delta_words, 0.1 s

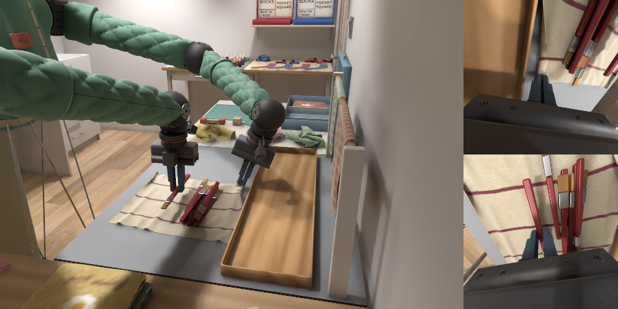R -148 443 869, 0 100 0, 98 0 -21, 11. L 25 467 951, -33 94 7, -92 -34 20, 2. Base. Camera 494, 0 38 93, 100 1 0

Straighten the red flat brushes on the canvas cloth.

R right 25 down 1 near 8 cw 1 close 3 L right 0 tipaway 0 open 3 B500500500
